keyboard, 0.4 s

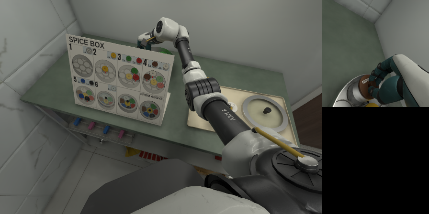R -71 501 645, -10 99 10, -70 -14 70, 8, tips 14 36 124, 24 59 125, 6 57 125, -10 43 55, -22 42 51. Base. Camera 591, 2 85 53, 100 -3 0

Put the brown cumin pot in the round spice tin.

> f22 x8 thumb 0 -2 1
